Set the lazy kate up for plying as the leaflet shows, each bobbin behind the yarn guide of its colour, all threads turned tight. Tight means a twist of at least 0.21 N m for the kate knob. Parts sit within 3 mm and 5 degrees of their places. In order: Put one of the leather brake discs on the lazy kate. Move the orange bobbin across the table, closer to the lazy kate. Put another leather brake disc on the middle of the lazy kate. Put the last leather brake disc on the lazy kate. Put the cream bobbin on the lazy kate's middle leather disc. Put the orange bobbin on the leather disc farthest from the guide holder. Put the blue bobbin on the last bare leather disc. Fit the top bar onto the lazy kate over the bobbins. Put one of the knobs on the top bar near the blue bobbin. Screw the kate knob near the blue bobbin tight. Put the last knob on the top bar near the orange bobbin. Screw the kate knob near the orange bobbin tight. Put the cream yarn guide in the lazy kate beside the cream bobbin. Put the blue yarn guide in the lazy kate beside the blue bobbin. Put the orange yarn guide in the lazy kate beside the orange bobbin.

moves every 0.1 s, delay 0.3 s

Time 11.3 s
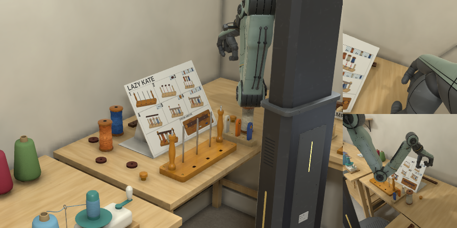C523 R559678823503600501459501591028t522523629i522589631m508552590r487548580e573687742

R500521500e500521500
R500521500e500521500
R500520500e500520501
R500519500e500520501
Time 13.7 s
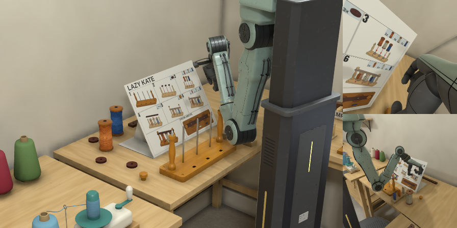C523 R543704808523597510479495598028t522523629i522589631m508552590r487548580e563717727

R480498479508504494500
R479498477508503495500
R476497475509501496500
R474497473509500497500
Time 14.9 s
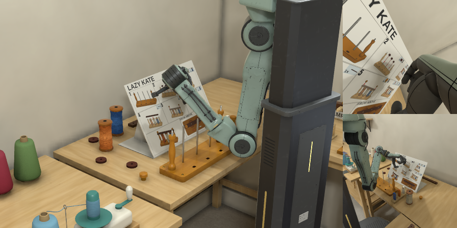C523 R510698774535581547480458588028t522523629i522589631m508552590r487548580e564719710

R462495466507493504500
R460496469505494503500
R459497471503495502500
R457498473502496501500
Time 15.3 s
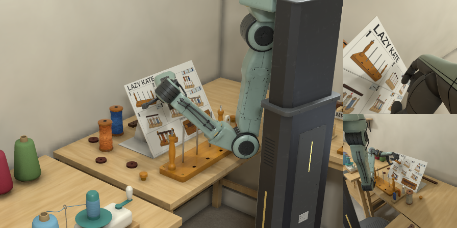C523 R494695759523575562473443578028t522523629i522589631m508552590r487548580e563719708

R456499475501497501500
R455499477499497500500
R454499478
R454499478498498500500
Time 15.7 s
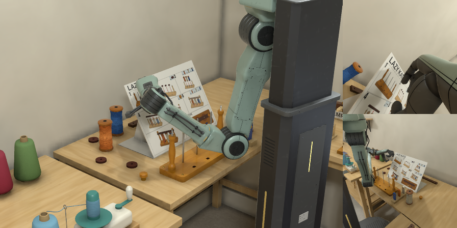C523 R476693746515570569469437571028t522523629i522589631m508552590r487548580e551717703

R454498478498497500500
R454498479498497500500
R454499479498497500500
R454499479498497500500
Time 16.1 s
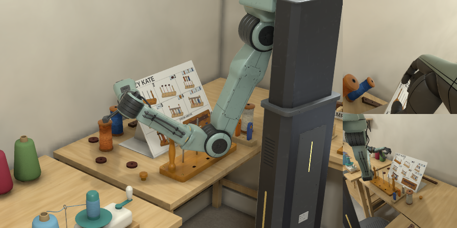C523 R456693735514570570467437570028t522523629i522589631m508552590r487548580e534711697

R453501482496499500500
R453505489494501500500
R458511502491504500500
R470520522486509501500
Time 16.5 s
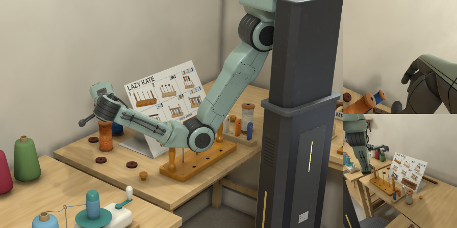C523 R436692725511571569464438570028t522523629i522589631m508552590r487548580e519702691

R482526538483513502500
R492528546482515502500
R498528547482515502500
R500527546483515502500
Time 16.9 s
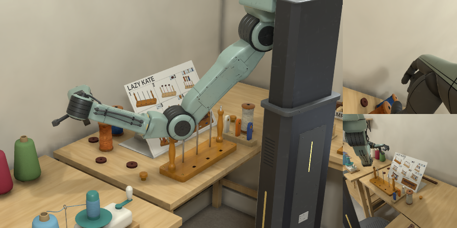C523 R419697725516579559470447579028t522523629i522589631m508552590r487548580e503690690

R500527545484515502500
R501529544485515502500
R502532542487514503500
R504535539489513505500
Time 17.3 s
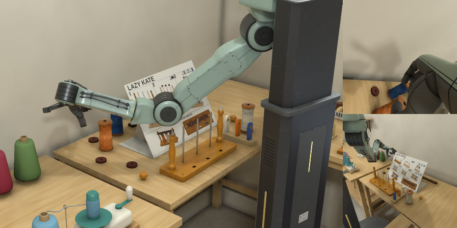C523 R417711744525591532492469595028t522523629i522589631m508552590r487548580e494683703

R506537535491511507500
R507539531493509509500
R507538525495508509500
R505532516497505506500
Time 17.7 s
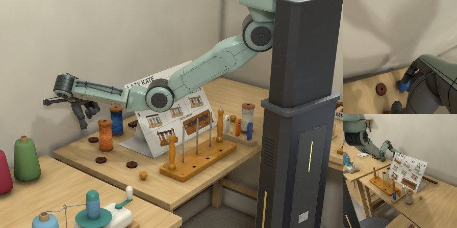C523 R418725761525597507515489598028t522523629i522589631m508552590r487548580e489676717

R502522507499502503500
R501510502
hold
hold
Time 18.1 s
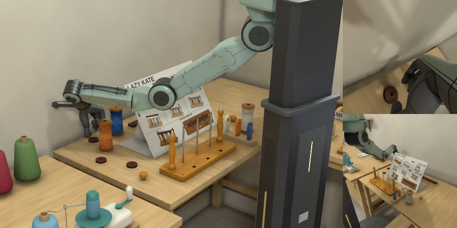C523 R421742771515599496527500596028t522523629i522589631m508552590r487548580e492679725

hold
R500506500
R501512499
R501513499
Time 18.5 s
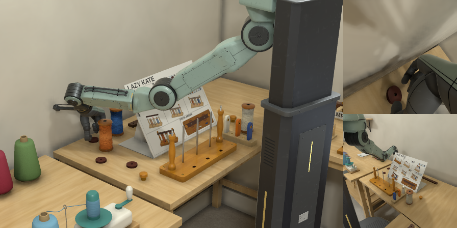C523 R421744772514599496527500596028t522523629i522589631m508552590r487548580e493679726

R500511500
hold
R500502500i500501500
hold
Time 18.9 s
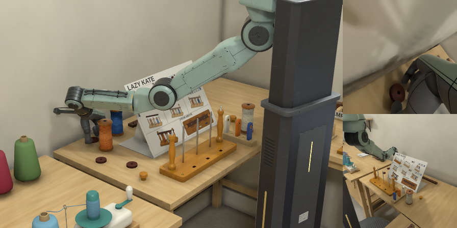C523 R421748772514599496527500596028t522523629i522589631m508552590r487548580e492679725

hold
Rt500501500i500499501
Rt500504500i500496501
Rt500504500
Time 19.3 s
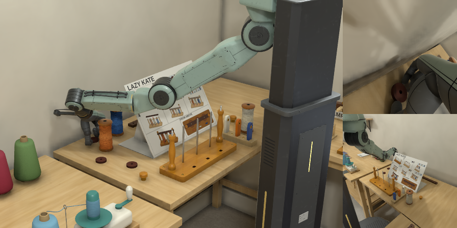C523 R421749772514599497527499596028t522523629i522589629m508552590r487548580e492679725

R500502500499500500500t500505500i500496501
Rt500504500i500496501
R500502499i500496501
Rt500502500i500499501
Rt500499499i500499499m500500499r500500499
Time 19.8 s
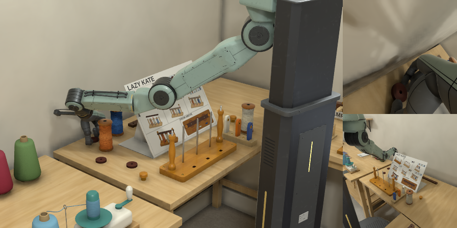C523 R421749772513599497527500596023t522527629i522586630m508552590r487548580e492679726

Rt501501499i501497499m500500497r500500497
Rt501503499i501495499m500500496r500500496
Rm500500496
R500500499t500504499i500495500m500500496r500500496
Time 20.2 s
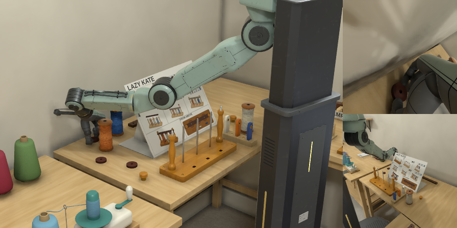C523 R421749772513599497527500596020t522529629i522585630m508553590r487548580e492679726

R500499499t500505499m500500496
R500496500m500500496r500500497
R500494500i501495499m500500496r500500497
Rt501506498m500500496r500501497
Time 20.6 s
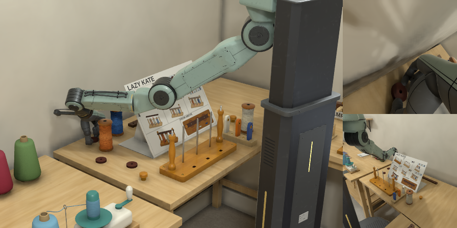C523 R421749772513599496527500596020t522529629i523583630m508553585r487548576e492679726

hold
Rm500501497r500501497
R500499500
hold
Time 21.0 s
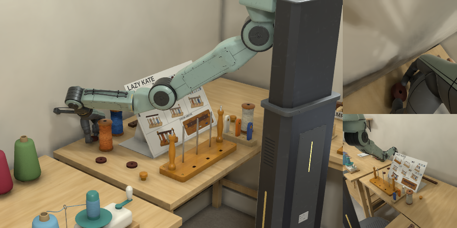C523 R421748772513599496527500596019t522529629i523583630m508553579r487549571e492679726

Rm500501499r499502499
R501498500
R500493500e500494500
R500488500e500486500
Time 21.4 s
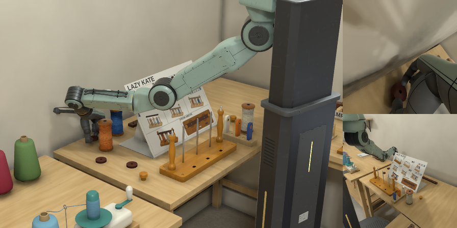C523 R421747772513599496527500596020t522529629i523583630m508554577r487550569e492679726

R500483500e500481500
R501480500e500480500
R500476500e501480500
R500474500e501481500
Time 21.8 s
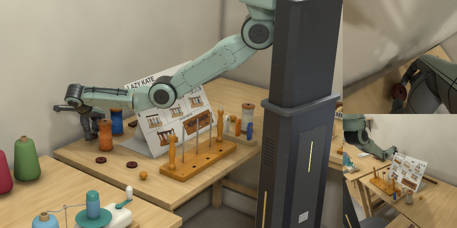C523 R421744772513599496527500596020t522529629i523583630m508555576r486551568e493676726

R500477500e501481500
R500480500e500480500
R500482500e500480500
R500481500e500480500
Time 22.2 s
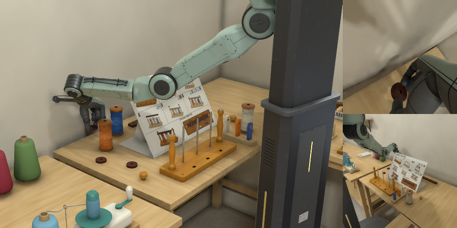C523 R421734772513599496527500596020t522529629i523583630m508555576r486552568e493668725

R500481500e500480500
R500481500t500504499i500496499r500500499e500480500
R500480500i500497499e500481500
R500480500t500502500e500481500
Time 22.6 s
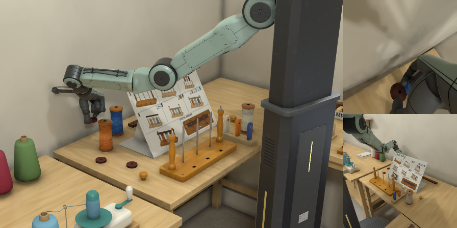C523 R421725772513599496527500596016t523532628i523580630m508555576r486552568e493659725

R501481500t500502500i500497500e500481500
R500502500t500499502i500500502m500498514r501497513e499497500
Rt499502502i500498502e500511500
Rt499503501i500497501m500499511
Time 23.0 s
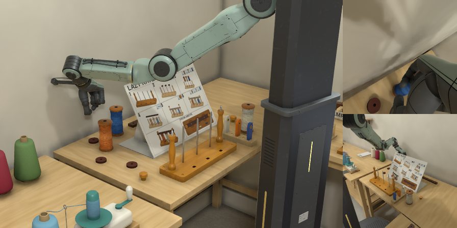C523 R421717772513599496527500596010t523536627i524576629m508555576r486551567e493651725

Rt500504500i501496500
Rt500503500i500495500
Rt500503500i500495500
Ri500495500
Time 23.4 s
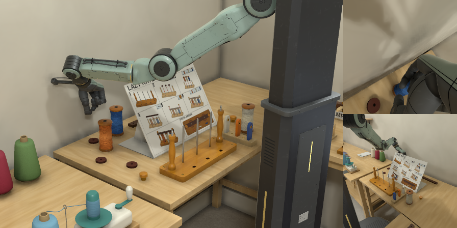C523 R421717772513599496527500596006t522538629i524574630m508552589r487548579e493652725

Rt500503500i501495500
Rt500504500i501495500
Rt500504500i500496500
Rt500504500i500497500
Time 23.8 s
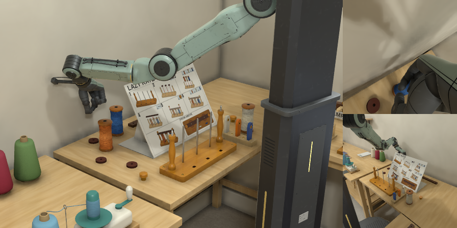C523 R421717772513599496527500596000t522542629i524568631m508552589r487548580e493651725

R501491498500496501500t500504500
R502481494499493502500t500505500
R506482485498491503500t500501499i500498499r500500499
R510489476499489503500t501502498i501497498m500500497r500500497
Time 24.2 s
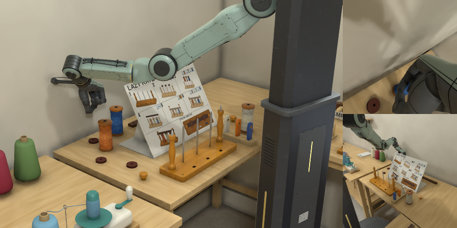C523 R421717772513599496527500596000t522546629i525563631m508552589r487548580e493651725

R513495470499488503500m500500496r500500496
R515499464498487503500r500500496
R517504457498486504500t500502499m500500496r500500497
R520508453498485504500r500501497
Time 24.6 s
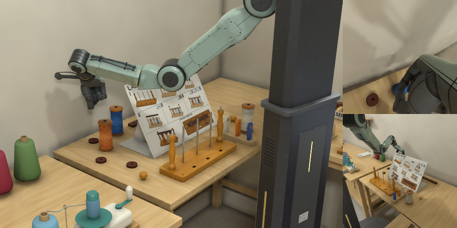C523 R423711765510599496514502599000t522547629i525563631m508552589r487549579e502662721

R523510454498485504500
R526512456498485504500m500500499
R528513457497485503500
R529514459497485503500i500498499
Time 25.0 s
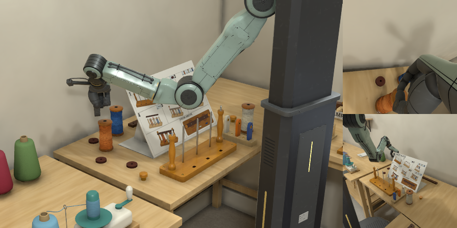C523 R430712748505600496492505600000t522547629i526563630m508553584r487549574e517675713

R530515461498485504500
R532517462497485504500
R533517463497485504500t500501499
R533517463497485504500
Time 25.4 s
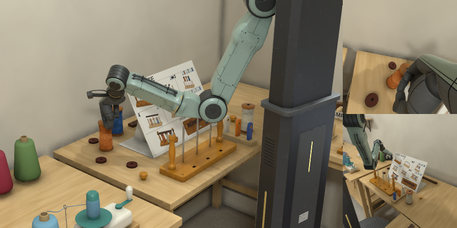C523 R442717728500600493470506595000t522547629i526563630m508553583r487550573e537685707

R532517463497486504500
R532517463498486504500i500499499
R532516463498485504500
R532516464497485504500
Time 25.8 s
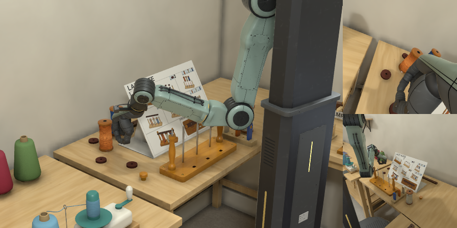C523 R456724712495599490448506585000t522547628i525563630m508553583r487550573e559690707

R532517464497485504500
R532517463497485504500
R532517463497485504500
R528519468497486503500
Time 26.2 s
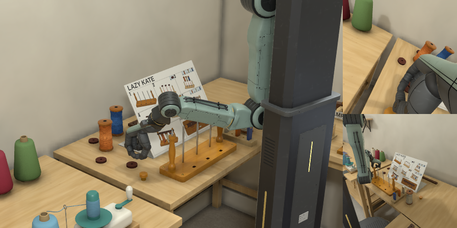C523 R470731695492599486430504572000t522547628i525563630m508553583r487550573e579691711

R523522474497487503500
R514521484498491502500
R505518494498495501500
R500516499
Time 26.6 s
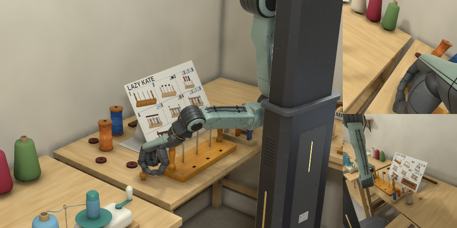C523 R483739679489598482416501554000t522547628i525563630m508553583r487550573e591688720

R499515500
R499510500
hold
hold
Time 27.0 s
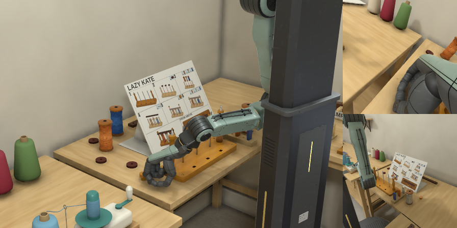C523 R487747675489597478411500546000t522547628i525563630m508553583r487550573e594687723

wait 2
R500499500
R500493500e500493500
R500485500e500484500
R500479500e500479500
